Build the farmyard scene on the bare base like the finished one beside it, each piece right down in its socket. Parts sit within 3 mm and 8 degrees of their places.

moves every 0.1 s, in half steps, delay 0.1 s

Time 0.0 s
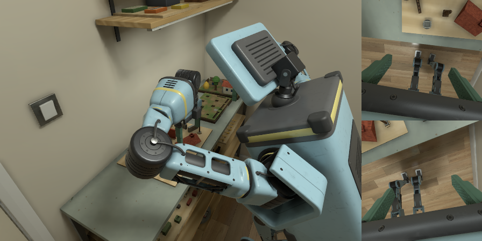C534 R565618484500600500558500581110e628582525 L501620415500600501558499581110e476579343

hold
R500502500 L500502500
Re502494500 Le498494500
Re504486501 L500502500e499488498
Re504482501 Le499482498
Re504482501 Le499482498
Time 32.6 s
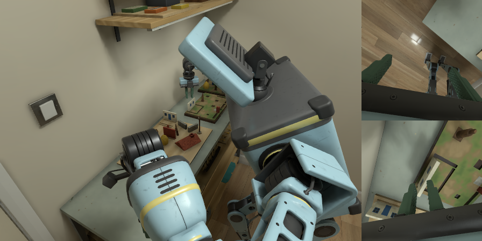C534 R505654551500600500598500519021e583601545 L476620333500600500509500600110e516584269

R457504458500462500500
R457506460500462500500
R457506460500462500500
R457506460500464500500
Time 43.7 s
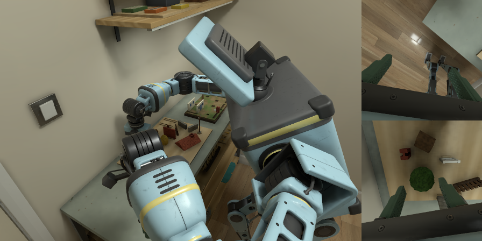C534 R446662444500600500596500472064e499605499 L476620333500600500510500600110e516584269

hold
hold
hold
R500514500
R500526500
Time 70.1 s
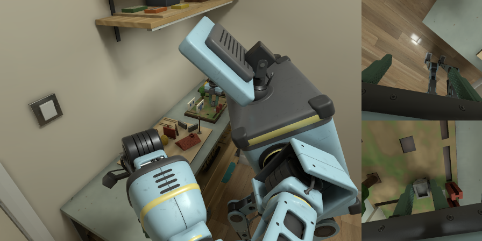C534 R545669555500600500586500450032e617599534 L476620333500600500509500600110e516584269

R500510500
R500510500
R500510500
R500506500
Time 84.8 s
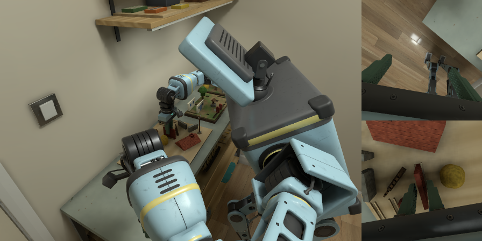C534 R477667482500600500453500412021e533610535 L476620333500600500509500600110e516584269

R500500500500500500479
hold
hold
hold
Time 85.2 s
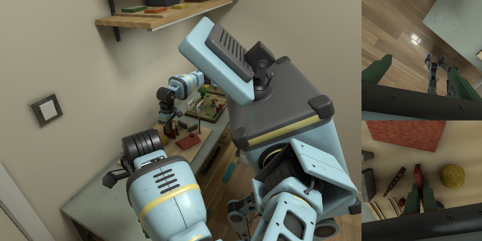C534 R477667482500600500453500412008e533610535 L476620333500600500509500600110e516584269

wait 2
R500476500
R501450502
R509428515
R517420529
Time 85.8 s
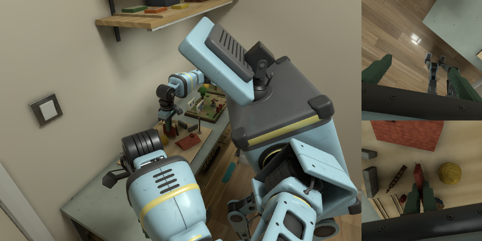C534 R477662482500600500453500412007e533608535 L476620333500600500509500600110e516584269

R530440551500502500500
R542472571
R550498585500502500500
R552514588500502500500
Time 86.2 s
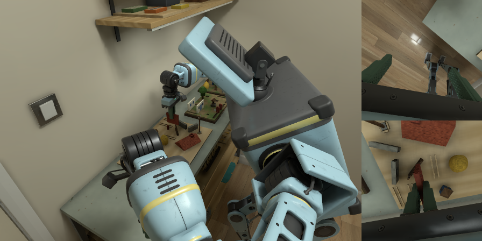C534 R483650493500600500452500412007e543604540 L476620333500600500509500600110e516584269

R552522588
R553524590500502498500
R555522591
R554522588500502500500
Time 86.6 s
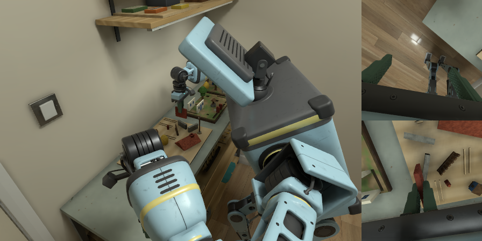C534 R494654512500600500451500413007e564603545 L476620333500600500509500600110e516584269

R550522585
R547522580500502500500
R538522561
R525520539
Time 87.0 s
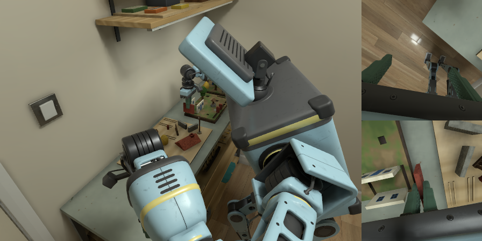C534 R506659531500600500450499414007e581601545 L476620333500600500509500600110e516584269

R510512517
R501502504
hold
hold
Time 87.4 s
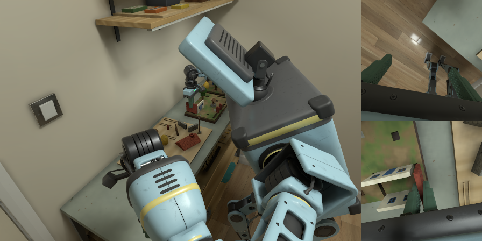C534 R509661536500600500449500414007e585600545 L476620333500600500509500600110e516584269

R501502502
R505502505
R507502506
R505504505
R503506503
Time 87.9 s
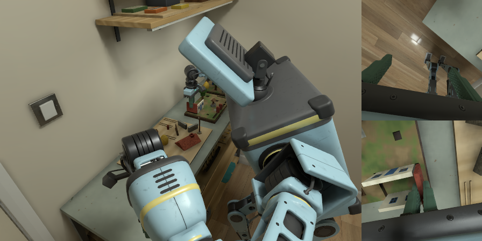C534 R510662537500600500449500414007e586600545 L476620333500600500509500600110e516584269

R501508502
R500510500
R500512500
R500512500
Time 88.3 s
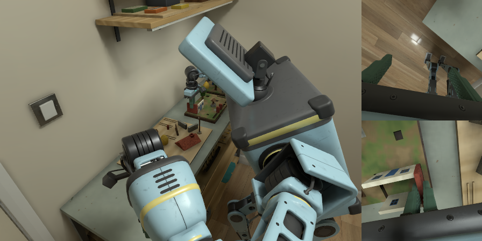C534 R510663537500600500449500414007e586600545 L476620333500600500509500600110e516584269

R500510500
R500506500
hold
hold
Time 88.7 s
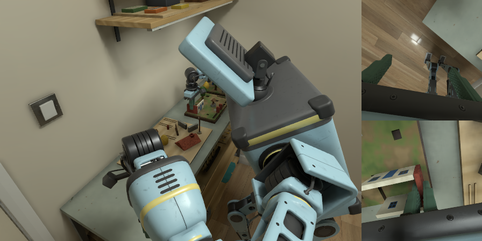C534 R510665537500600500449500414007e586600545 L476620333500600500509500600110e516584269

R500502500500500500510
R500502500500500500509
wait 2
R500498500
R500494500
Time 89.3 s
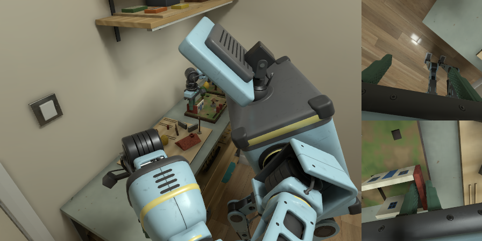C534 R510666537500600500449500414016e586600545 L476620333500600500509500600110e516584269

R500486500
R500472500e504504501
R500458500e504506501
R497442495500502500500
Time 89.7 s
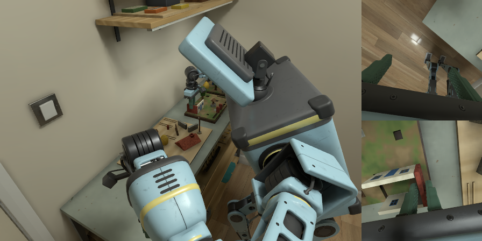C534 R510662537500600500449500414016e586600545 L476620333500600500509500600110e516584269

R492434483500504500505
R479462455500512500500
R465500427500520500500
R458530415500524500500
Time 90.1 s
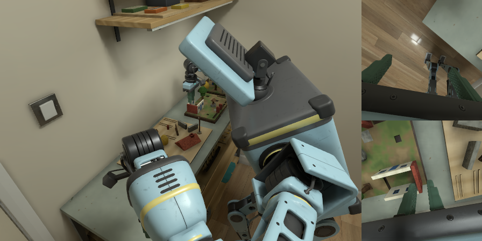C534 R508651533499600500445500416021e584600545 L476620333500600500509500600110e516584269

R457546417500524500500
R461552420500524500500
R464550423500522500503
R473540437500518500500
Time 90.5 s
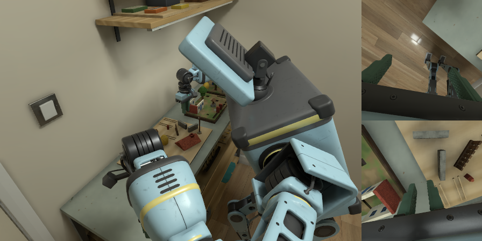C534 R499660515500600500431500427021e569603546 L476620333500600500509500600110e516584269

R482526458500512500500
R491512479
hold
hold
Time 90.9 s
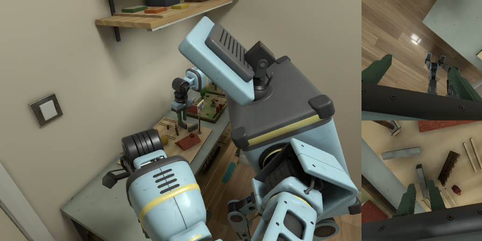C534 R494666505500600501425501434024e560606545 L476620333500600500509500600110e516584269

R500500500500502500500
hold
hold
hold
R500512502
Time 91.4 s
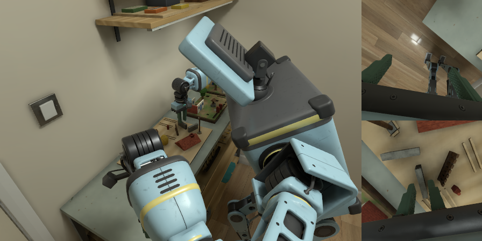C534 R494666505500600501424500435024e560606544 L476620333500600500509500600110e516584269

R500526502
R500528500
R500522500
R500518500
